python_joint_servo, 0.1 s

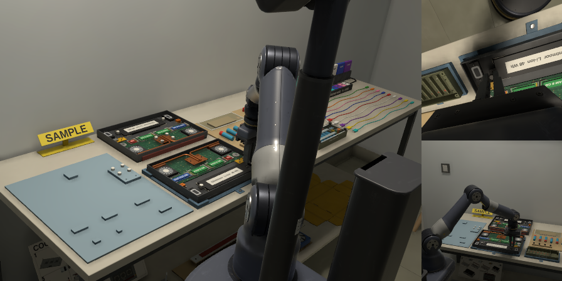R joints 46 54 65 0 61 -47, 446 -402 55, 1 0 -100, -1 100 0, 10. Torso joints 492. Base. Camera -409 768 809, 59 -67 -44, -71 -70 10
arm.servo_j([0.809, 0.935, 1.138, 0.006, 1.063, -0.818])
arm.gripper.move(0.010)
torso.move(0.492)
base.move(0.000, 0.000, 0.000)

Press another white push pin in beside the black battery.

arm.servo_j([0.807, 0.934, 1.139, 0.006, 1.063, -0.816])
arm.gripper.move(0.006)
